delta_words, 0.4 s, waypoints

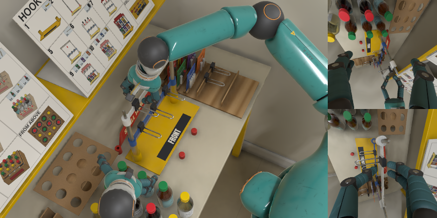R -125 882 592, -25 96 13, -85 -29 44, 21, tips 0 -20 145, 12 18 147, -12 19 146. L -151 905 376, -6 76 64, -87 -35 34, 126, tips 0 75 145, 12 -74 147, -12 -74 147. Base. Camera 1208, -5 85 53, 100 6 0

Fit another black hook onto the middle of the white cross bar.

R right 66 up 9 away 44 tipaway 1 tipleft 1 open 1t500500500i500500500m500500500 L right 0 B500500500
